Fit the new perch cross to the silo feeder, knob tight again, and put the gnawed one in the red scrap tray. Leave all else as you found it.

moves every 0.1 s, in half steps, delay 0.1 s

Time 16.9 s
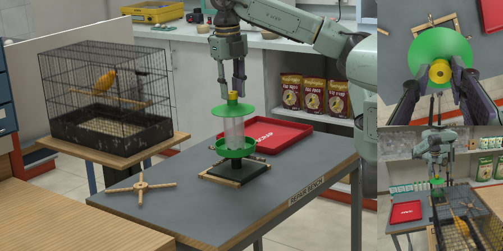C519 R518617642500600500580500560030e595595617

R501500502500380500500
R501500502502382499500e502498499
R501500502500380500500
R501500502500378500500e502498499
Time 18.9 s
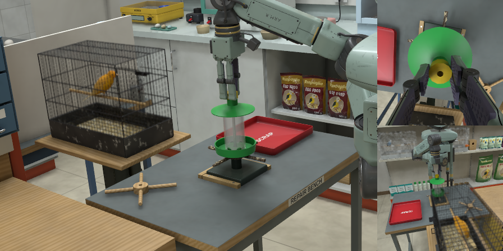C519 R518617642500600499449500414030e594596617

hold
R499500498
R499500498500508500500
R500500500500550500500
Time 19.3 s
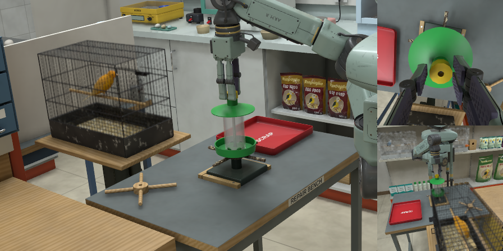C519 R518617642500600499448500414037e594596617

R500500500500594500500
R500498500500614500500
R500498500500618500500
R500500500500618500500e510468481
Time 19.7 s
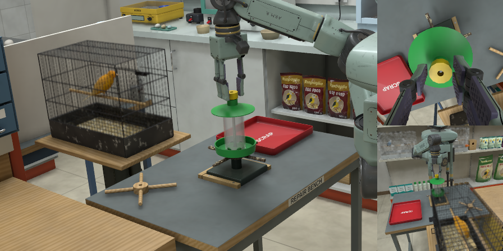C519 R518617642500600500406500466037e595593616

R500500500501620502500
R500498500501620502500
R500500500500622500500e502484490
R500500500498618501500e502494496
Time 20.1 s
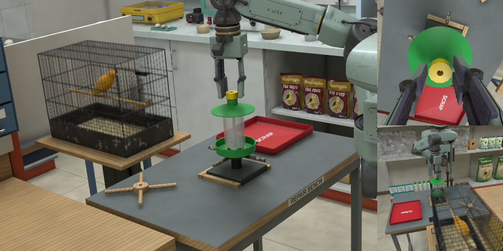C519 R518616642500600500414500551037e597586612

R498500501498618501500e500504503
R500500500500620500500
R500500500500618500500e501502502
R500500500500620500500
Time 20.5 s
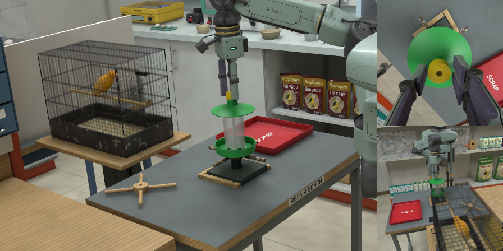C519 R518617643500600500485500599037e597585611

R500502500500618500500e500506503
R500500500500618500500
R500500500501620502500e501504502
R500498500501622502500e501502502
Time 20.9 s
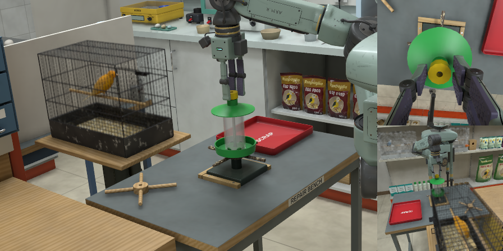C519 R518617643500600500566500575037e597585611

R500500500498622501500e497506505
R500500500500618500500e499498498
R500500500500618500500e498502501
R500500500500620500500e500496497
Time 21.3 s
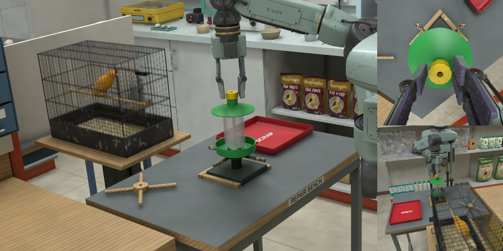C519 R518617642500600500600500494037e597586611

R500502500498618501500e498500501
R500500500500620500500e500496497
R500500500500622500500e498502501
R500500500500618500500
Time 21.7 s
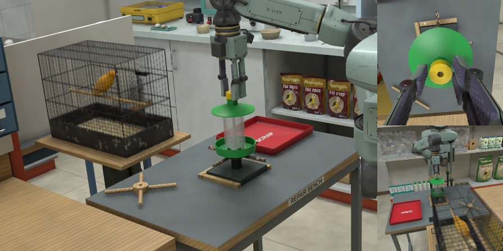C519 R518617642500600500559500419037e597585611

R500500500498610501486
R500498500500570500500
R500498500500528500500
hold
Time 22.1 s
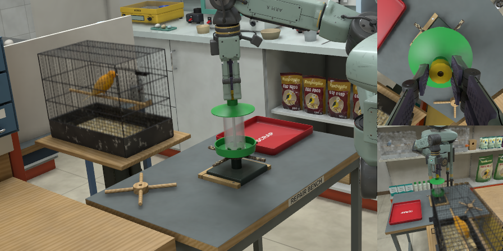C519 R518617642500600500499500400031e597582609

hold
hold
R500500500500490500500
R500500500500450500490e499520514
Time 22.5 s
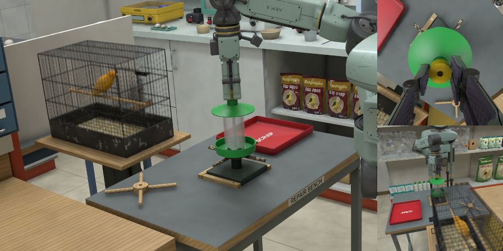C519 R518617642500600500499500400030e597582609

R500500500500406500500
R498500501500384500500
R500500500500382500500
R500500500500382500500
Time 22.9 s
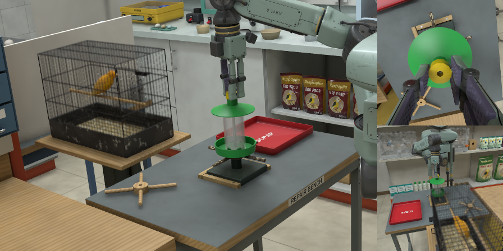C519 R518616642500600500562500421030e597587612

R500500500500378500500
R500500500500378500500
R500500500500380500500
R500500500500380500500
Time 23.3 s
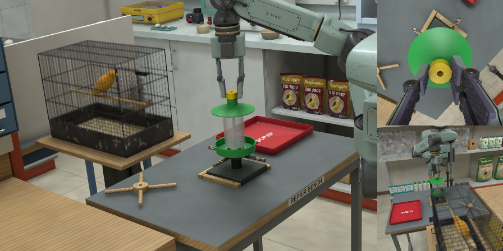C519 R518616642500600500600500499030e595593616

R500500500500382500500
R501500502500382500500e500506503
R501500502500382500500e504498499
R501500502500378500500e503498497
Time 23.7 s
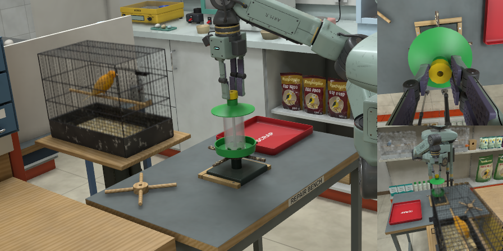C519 R518616642500600500565500576030e594596617

R501500502500380500500e502500499
R501500502500380500500e502500499
R501500502500380500500e503500500
R501500502500382500500e500498500
